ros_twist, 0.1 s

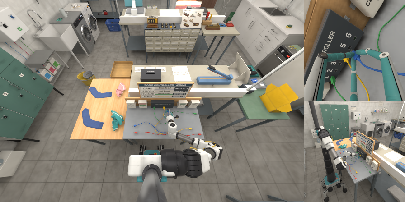R 532 -196 918, 84 -1 -55, -55 0 -84, 7, tips 0 -6 196, 12 4 198, -11 4 198. Base. Head 0 60. Camera 40 -10 2020, 50 0 -87, 0 -100 0

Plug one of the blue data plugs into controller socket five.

twist: {linear: {x: 0.034, y: -0.004, z: -0.015}, angular: {x: 0.00, y: 0.00, z: 0.00}}
gripper: {position: 0.020}
thumb: {thumb_x: 0.000, thumb_y: -0.001, thumb_z: 0.010}
index: {index_x: 0.009, index_y: 0.011, index_z: 0.001}
middle: {middle_x: 0.000, middle_y: 0.000, middle_z: 0.000}
cmd_vel: {linear: {x: 0.000, y: 0.000}, angular: {z: 0.00}}
head: {pan: 0.00, tilt: 0.00}
